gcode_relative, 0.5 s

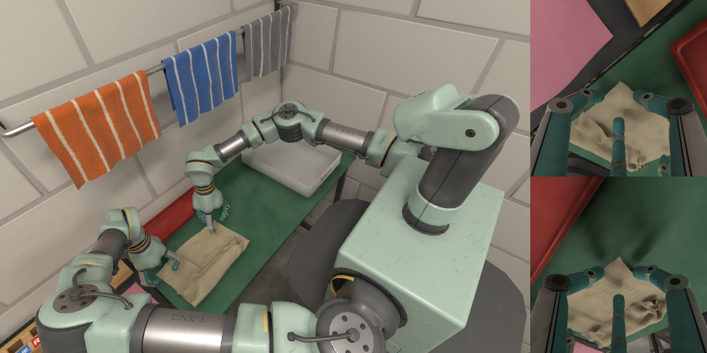R 541 58 851, -7 7 -99, -96 -26 5, 46, tips 0 -31 147, 27 16 147, -27 16 147. L 537 264 850, -7 -8 -99, 98 -17 -5, 45, tips 0 31 147, 27 -15 147, -26 -15 147. Base. Camera 49 362 1625, 45 -53 -72, -78 -62 -3

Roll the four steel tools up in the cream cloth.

T1 G91 G1 X1.0 Y-0.2 Z-7.4
T2 G91 G1 X2.0 Y-1.0 Z-7.8 A0.0 B0.0 C0.0 S45.3
